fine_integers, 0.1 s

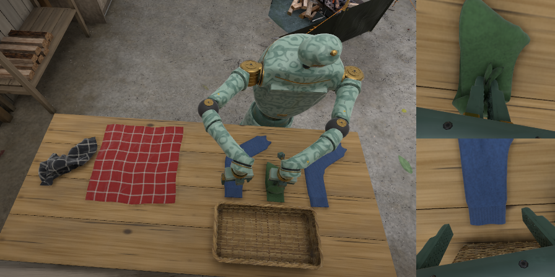R 636 -286 880, 0 -1 -100, -18 98 -1, 104. L 610 -86 823, -5 0 -100, 10 100 0, 7. Base. Camera 982 -398 1900, -48 -2 -88, -7 100 1
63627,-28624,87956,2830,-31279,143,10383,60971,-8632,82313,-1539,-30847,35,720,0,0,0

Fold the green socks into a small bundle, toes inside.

63623,-28606,87966,2830,-31281,147,10383,60064,-8557,81657,-1496,-31040,14,565,-12,2,0
